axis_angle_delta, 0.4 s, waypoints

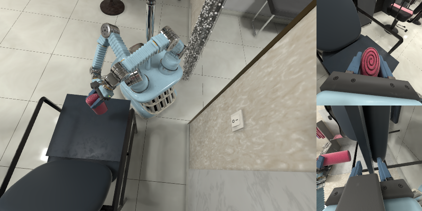R -32 -447 456, 92 -40 0, 0 0 -100, 47. L 142 -507 743, -8 -81 -58, -100 10 0, 45. Camera 551 -495 1461, -24 32 -92, 63 77 10

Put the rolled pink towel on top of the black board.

right position: -6.4 2.7 1.5; rotation: 0.40 0.35 0.85 0.3
left position: -0.2 -5.9 -6.3; rotation: -0.97 0.02 0.23 0.4; gripper: 3.5
